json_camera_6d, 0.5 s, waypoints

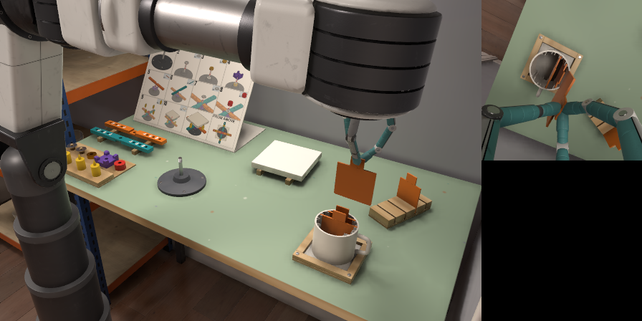R 229 -4 838, 3 84 53, 59 -45 67, 0, tips 0 -7 198, 4 3 198, -3 3 199. Base. Camera 651, 0 -86 -51
{"arm": {"position": [0.229, -0.004, 0.838], "rotation": [-0.807, -0.296, 0.511, 0.590, -0.445, 0.673], "gripper": 0.000, "thumb": [0.000, -0.007, 0.198], "index": [0.004, 0.003, 0.198], "middle": [-0.003, 0.003, 0.199]}, "base": [0.000, 0.000, 0.000]}

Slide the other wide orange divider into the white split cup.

{"arm": {"position": [0.194, 0.039, 0.835], "rotation": [-0.843, -0.276, 0.462, 0.538, -0.448, 0.714], "gripper": 0.030, "thumb": [0.000, 0.013, 0.189], "index": [-0.022, -0.013, 0.184], "middle": [0.023, -0.013, 0.183]}, "base": [0.000, 0.000, 0.000]}
